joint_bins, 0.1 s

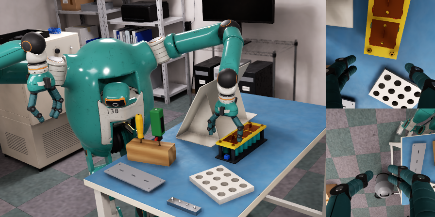R joints 92 88 -52 107 -70 108 113, 400 -333 333, 0 0 -100, -39 92 0, 28, tips 0 -23 146, 12 22 147, -12 22 147. L joints 106 72 -107 97 -71 72 69, 459 298 121, -12 1 -99, 87 49 -10, 98, tips 0 58 146, 12 -57 147, -12 -57 147. Torso joints 472. Base. Camera 1691 -478 793, -86 37 -35, 42 90 -8

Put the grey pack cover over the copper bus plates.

129 128 128 128 128 128 128 57 128 128 128 128 128 128 128 128 128 130 122 129 129 129 127 120 199 128 128 128 128 128 128 128 128 128 127 128 128 128
